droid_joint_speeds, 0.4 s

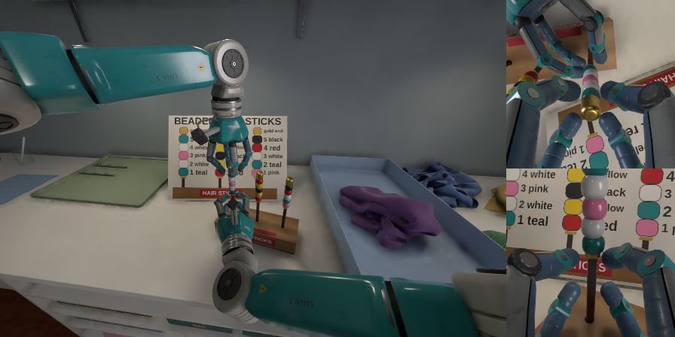R joints 35 -5 -78 50 -68 -63 -106, 511 54 100, 99 17 0, 12 -70 -70, 30, tips 0 -22 123, 22 0 123, 0 21 123, -22 0 123. L joints 67 14 -54 64 -119 95 163, 521 54 198, 0 0 -100, -32 95 0, 27, tips 0 20 123, 20 0 123, 0 -20 123, -19 0 123. Torso joints 562. Base. Head 0 30. Camera 167 0 401, 87 0 -50, 0 -100 0

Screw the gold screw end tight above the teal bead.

[0.00, 0.00, 0.00, 0.00, 0.00, 0.00, 0.00, 0.77, 0.000, 0.000, 0.000, 0.000, 0.000, 0.000, 0.000, 0.000, 0.000, 0.000, 0.000, 0.000, 0.00, 0.00, 0.00, 0.00, 0.00, 0.00, 0.00, 0.88, 0.000, -0.016, 0.000, -0.013, 0.000, 0.000, 0.000, 0.016, 0.000, 0.013, 0.000, 0.002, 0.000, 0.000, 0.000, 0.000, 0.00, 0.00]
